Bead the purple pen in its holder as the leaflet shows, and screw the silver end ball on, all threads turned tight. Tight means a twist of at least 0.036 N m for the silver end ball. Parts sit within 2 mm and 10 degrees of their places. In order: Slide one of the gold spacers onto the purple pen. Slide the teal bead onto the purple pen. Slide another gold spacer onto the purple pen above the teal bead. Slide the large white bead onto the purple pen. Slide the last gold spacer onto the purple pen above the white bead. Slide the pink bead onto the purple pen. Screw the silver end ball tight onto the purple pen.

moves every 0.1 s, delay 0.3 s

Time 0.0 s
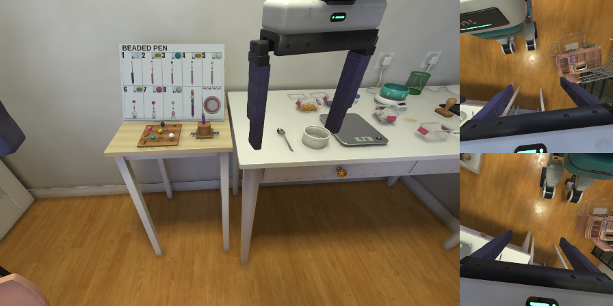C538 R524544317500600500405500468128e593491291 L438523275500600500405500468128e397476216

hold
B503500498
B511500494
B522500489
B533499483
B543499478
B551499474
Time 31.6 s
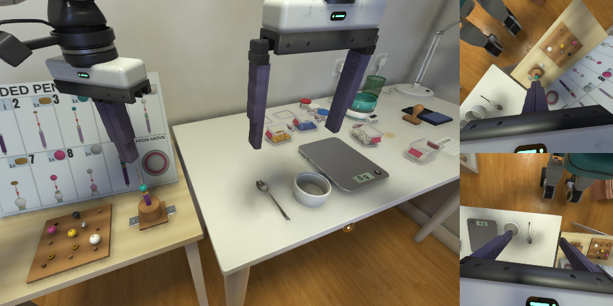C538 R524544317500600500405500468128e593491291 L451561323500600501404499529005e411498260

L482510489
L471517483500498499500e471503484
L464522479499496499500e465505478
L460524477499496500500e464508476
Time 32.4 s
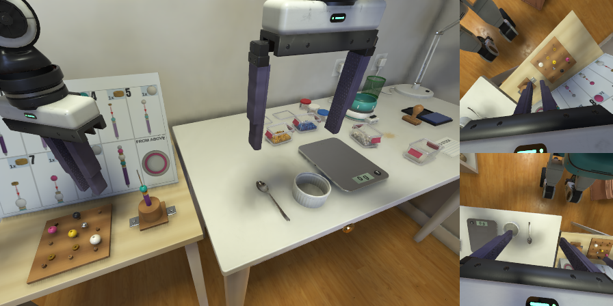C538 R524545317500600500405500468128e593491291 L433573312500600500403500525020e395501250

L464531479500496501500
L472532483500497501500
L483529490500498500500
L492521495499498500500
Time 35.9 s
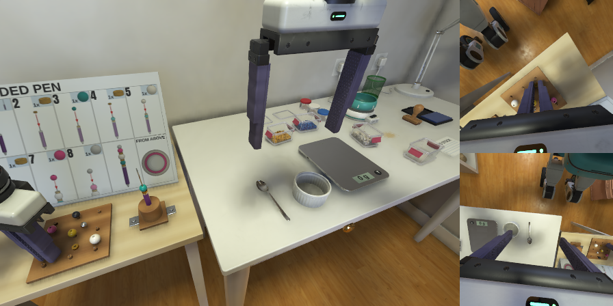C538 R524544317500600500405500468128e593491290 L408602298500600500401500514011e376516233

L522462514
L527465516
L530468518
L533471519
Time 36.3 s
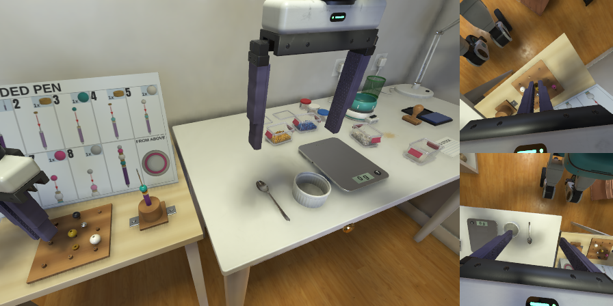C538 R524544317500600500405500468128e593491291 L414586301500600500401500514011e378510234

L534473520e528484522
L535474521
L535475521
L535477521
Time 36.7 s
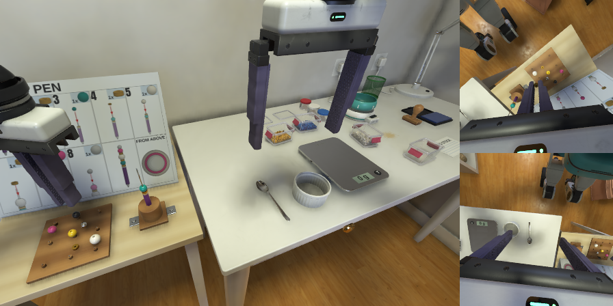C538 R524544317500600500405500468128e593491291 L428572310500600500401500514011e388503244

L535479521
L530487518e530495517
L521499513e521498511
L512505508
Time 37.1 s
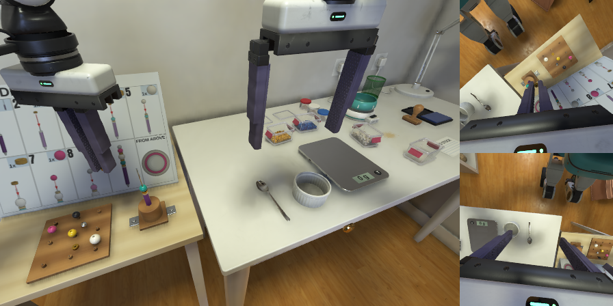C538 R524544317500600500405500468128e593491291 L443561319500600499401500514011e402498254

L504506504
L501503501
L500501500501500500500
hold
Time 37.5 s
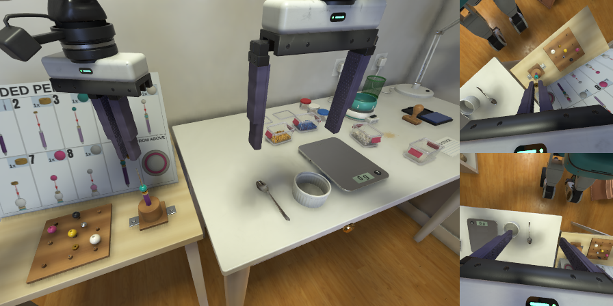C538 R524544317500600500405500468128e593491291 L451560324500600499401500514011e412498260

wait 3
L500501500
L500504500
L499506500
L499506501
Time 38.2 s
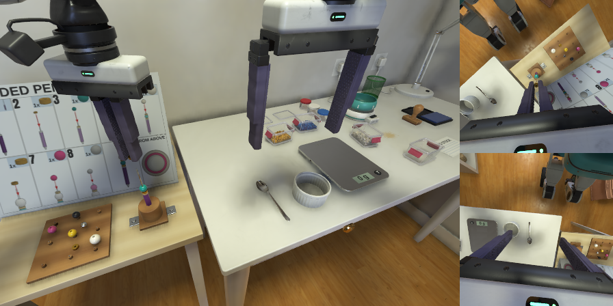C538 R524544317500600500405500468128e593491291 L451561324500600500401500514011e412498260

L500505501
L501506501
L500506500
L500506500
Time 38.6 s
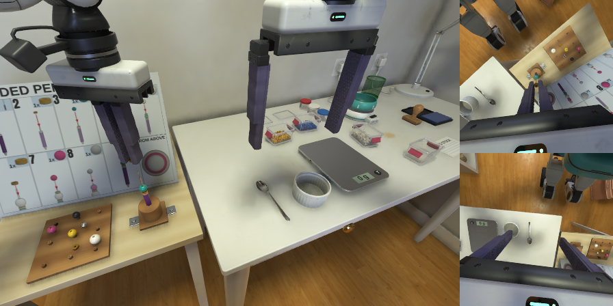C538 R524544317500600500405500468128e593491291 L451563324500600500401500514011e412499261

L500505501
L500505501
L500505500
L500506500
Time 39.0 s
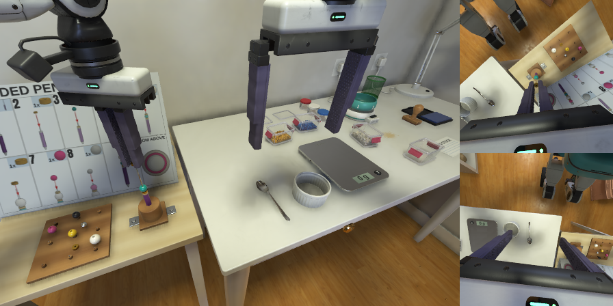C538 R524544317500600500405500468128e593491291 L451565325500600500401500514011e411500261

L500506500
L500505500
L500503500
hold
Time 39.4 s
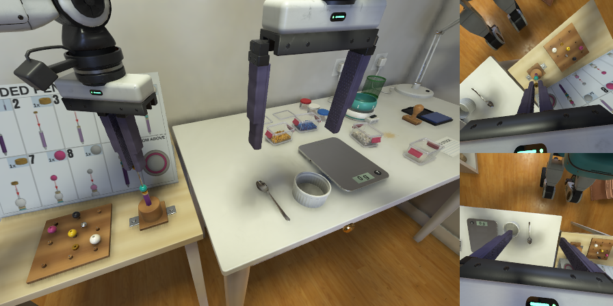C538 R524544317500600500405500468128e593491291 L451568325500600500401500514011e411501261

hold
L500507500
L500515500
L500519500e498505502
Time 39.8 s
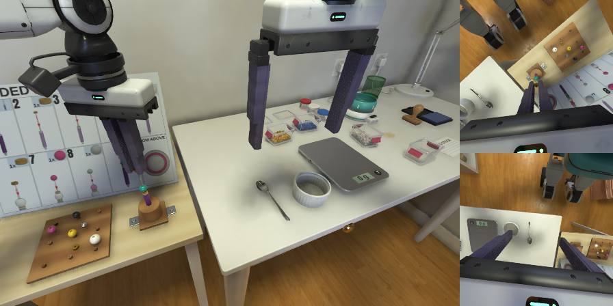C538 R524544317500600500405500468128e593491291 L451569325500600500401500514011e410501262

L500519500e498504501
L500516500
L499511500
L500505500
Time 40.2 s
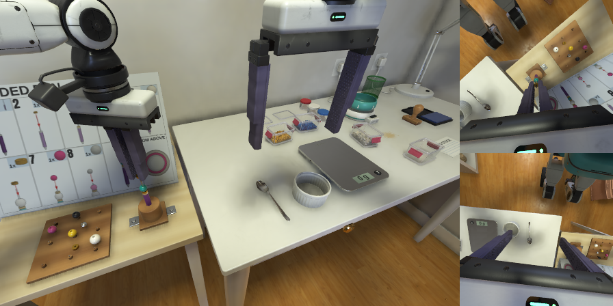C538 R524544317500600500405500468128e593491290 L451575325500600500401500514011e410503262

hold
hold
L500500500
L500500500500501500517
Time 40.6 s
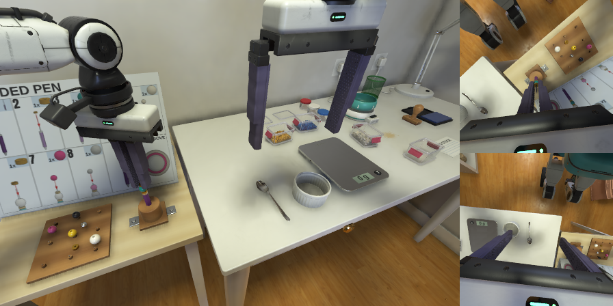C538 R524544317500600500405500468128e593491291 L451580325500600500401500514011e409505263

hold
L500500500500500500500
hold
hold
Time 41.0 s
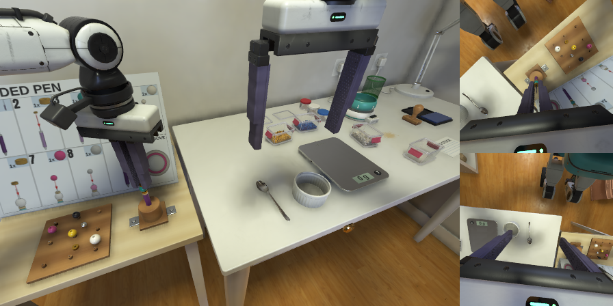C538 R524544317500600500405500468128e593491291 L451580325500600500401500515011e409505263

hold
L500498500
L500486500
L499473499
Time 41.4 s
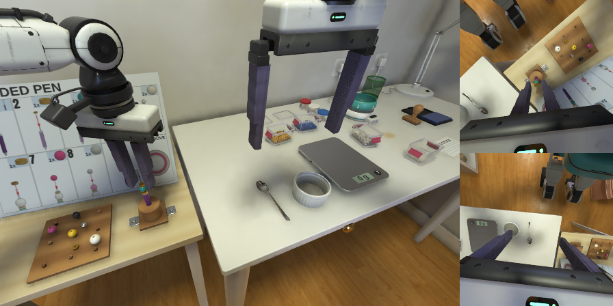C538 R524544317500600500405500468128e593491291 L451580325500600500401500515028e409505263

L492469494
L483476489e489487486
L475498483500499500500e478494482
L470520478499498500500e469504480
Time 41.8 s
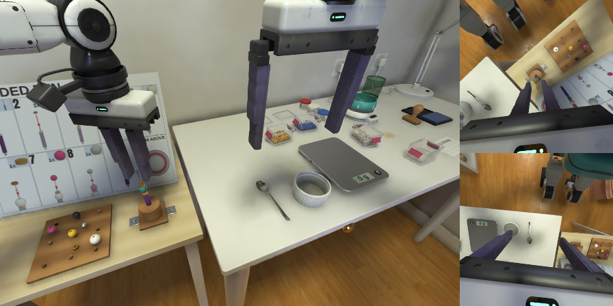C538 R524545317500600500405500468128e593491291 L451572324500600501401500515028e409503262

L468532477499498500500e468510481
L469535479500498500500e470512482
L473537481500498500500e474514484
L477537484500498500500e480515488
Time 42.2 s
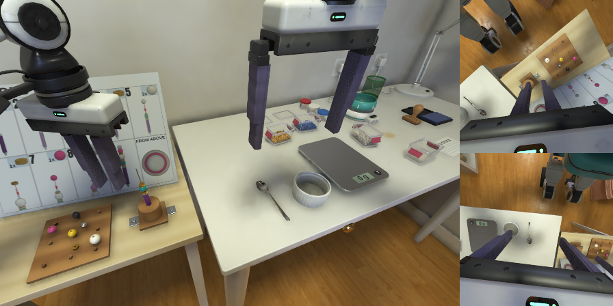C538 R524544317500600500405500468128e593491291 L439574316500600500401500513028e400501254

L485533489e487513493
L492525494500499500500
L497515497
L499506499
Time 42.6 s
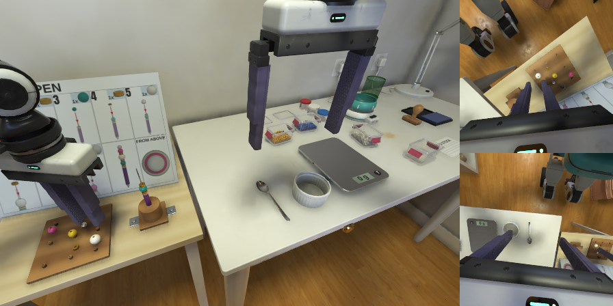C538 R524545317500600500405500468128e593491291 L428591308500600501400500510028e388507247

L499502500
hold
hold
hold
